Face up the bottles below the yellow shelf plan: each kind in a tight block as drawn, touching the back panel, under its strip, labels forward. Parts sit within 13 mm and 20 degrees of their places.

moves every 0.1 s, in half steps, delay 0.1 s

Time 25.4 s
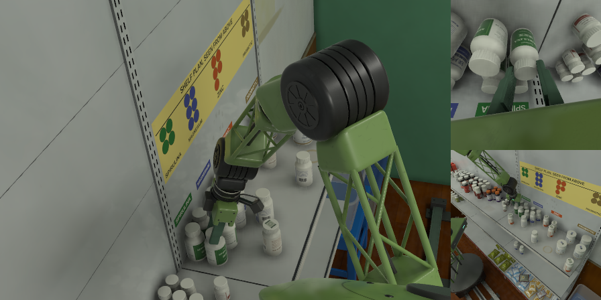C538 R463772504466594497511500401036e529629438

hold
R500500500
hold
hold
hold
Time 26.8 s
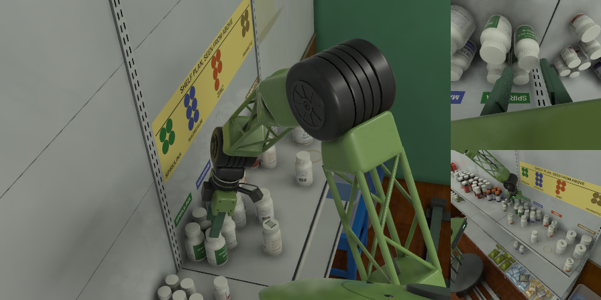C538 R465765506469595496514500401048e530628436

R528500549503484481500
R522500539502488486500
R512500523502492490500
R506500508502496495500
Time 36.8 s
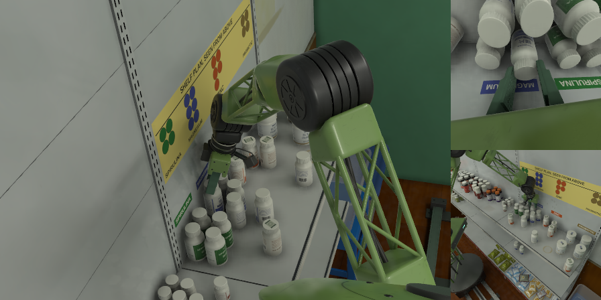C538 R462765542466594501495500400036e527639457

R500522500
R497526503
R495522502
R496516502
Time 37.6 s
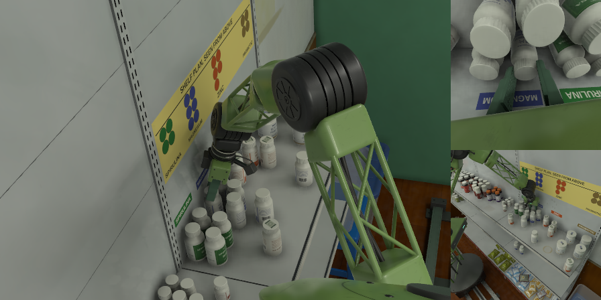C538 R461772543466594502495500400036e525641460

hold
hold
hold
hold
R500488500
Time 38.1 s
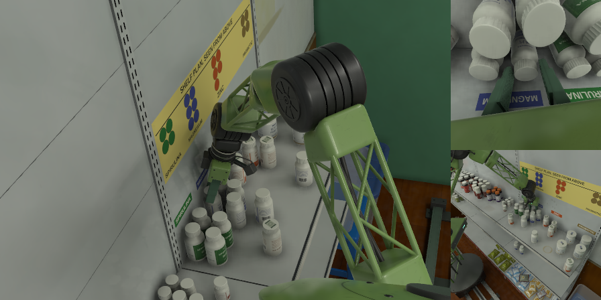C538 R461772543466594502495500400045e525642460

R500474500
R503462501
R508460508
R518472520
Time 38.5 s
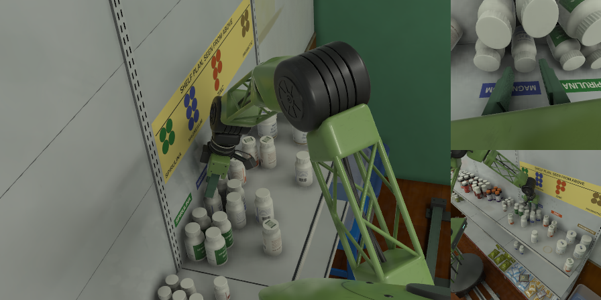C538 R462765543466594502495500400045e527639458

R524488535
R526500548
R523502551
R514504542
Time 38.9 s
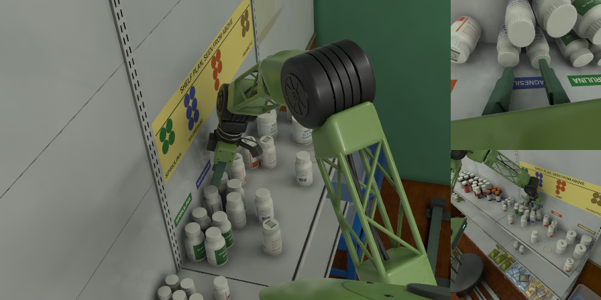C538 R467763551466594501495500400045e529641461

R506508528
R500506515
hold
hold
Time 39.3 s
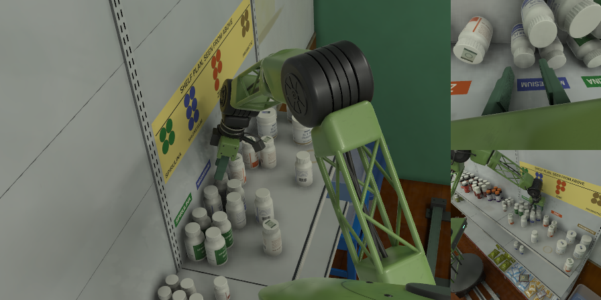C538 R468765556466594501495500400045e529644466

hold
R500512500
R502524499
R500532500
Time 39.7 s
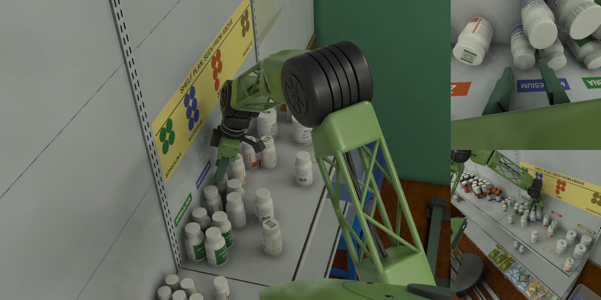C538 R468766556466594502495500400045e529644466

R500528500
R500520500
R500510500
R500504500
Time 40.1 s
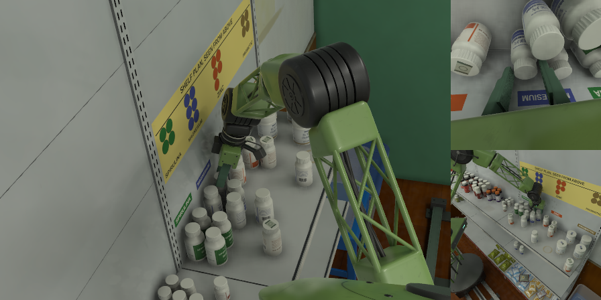C538 R468771556466594502495500400045e528646468

R500502500500500500485
hold
hold
hold
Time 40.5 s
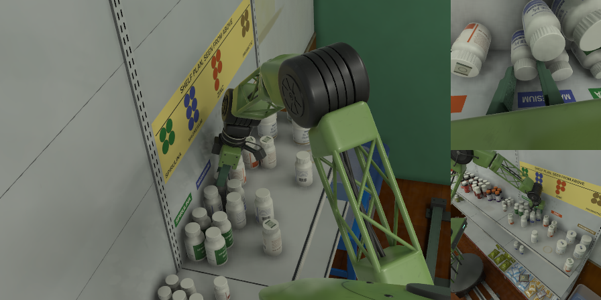C538 R468772556466594502495500400036e528646468

hold
R500500500500500500492
hold
hold
R500488500500506500500
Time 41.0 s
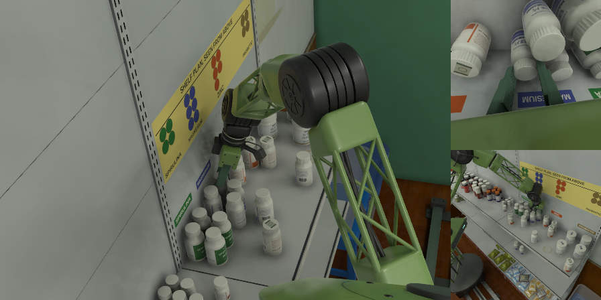C538 R468772556466594502495500400036e528646468

R499476498500512500500
R497466499500522500500
R496468500500530500500
R496478500500536500500
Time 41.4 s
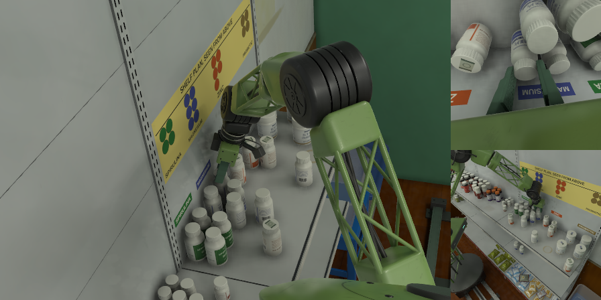C538 R468768556466594504486500401036e529644465

R497490499500536500500
R498502501500526500500
R498502501500516500500
hold
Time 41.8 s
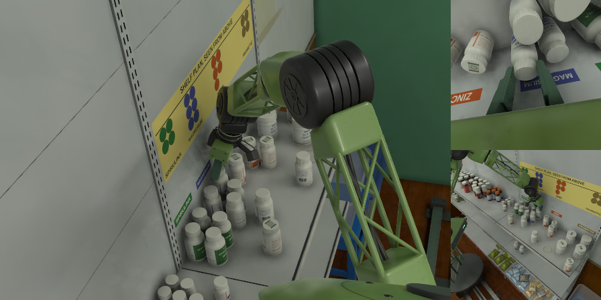C538 R467765556468594512463500407036e528641461

R499500498500502500500
hold
hold
R500512500
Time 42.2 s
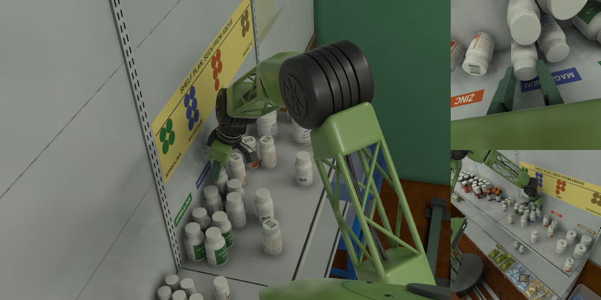C538 R467765556469594513460500408036e528641461

R498524501
R496528500
R495522498
R497516497
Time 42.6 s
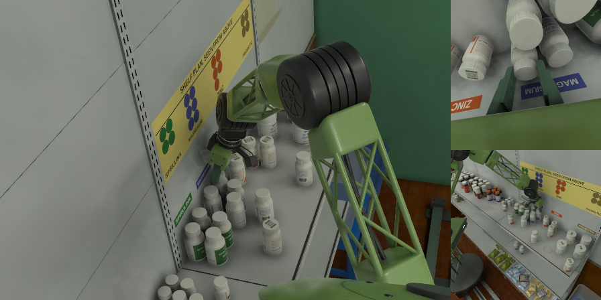C538 R466769556469594513460500408036e527642463

R497512499
hold
R500502500500500500510
R500504500500500500506
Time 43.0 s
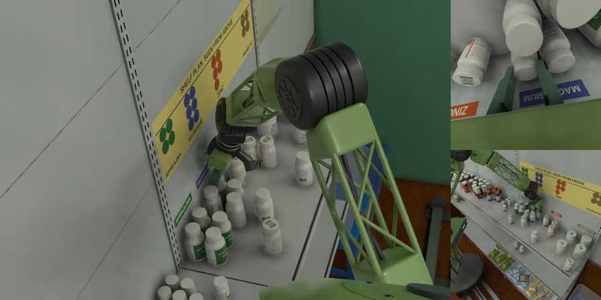C538 R466772555469594513460500408036e526643464

hold
hold
R500498500
hold
hold
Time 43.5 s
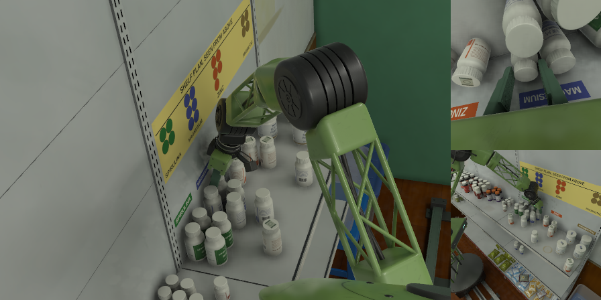C538 R466772556469594513460500408042e526643464

R500486500
R500472500500502500500
R504460498
R508460494498506496500
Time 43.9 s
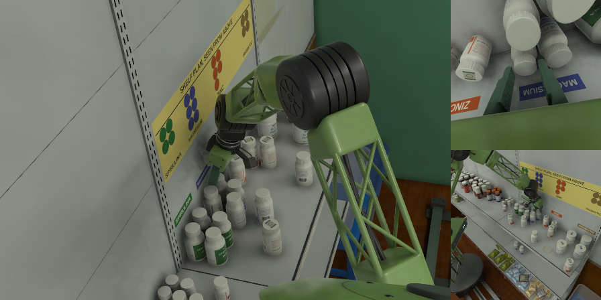C538 R466768555469594514459500409042e527642462

R520474487496516491500
R533490476494524487506
R542500472491532484500
R546502471489534485500
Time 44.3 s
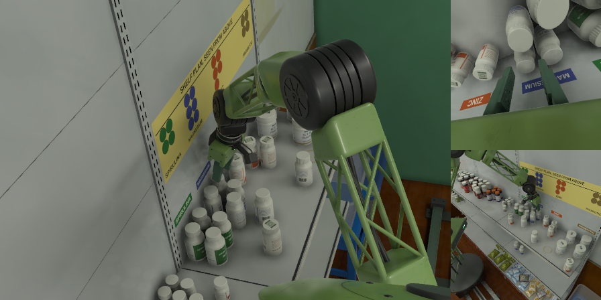C538 R471764552477596514448500415046e529639457

R535506476492526488500
R523510483494516492500
R510508493496508495500
hold
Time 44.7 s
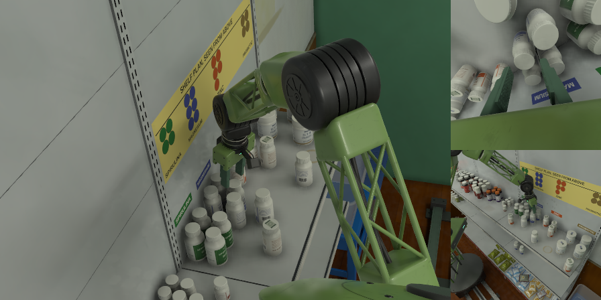C538 R478765547487598512434500425048e529637455

R500500500
hold
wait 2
R500510500
R500522500
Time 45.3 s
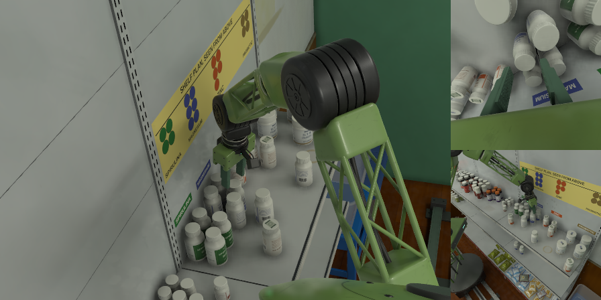C538 R478765547487599511434500425048e529637455

R501530502
R500528500
R500520500
R500510500
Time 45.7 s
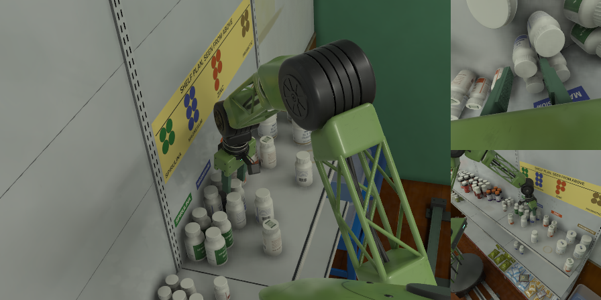C538 R478770548487598511434500425048e528639457

hold
hold
R500500500500500500482
hold
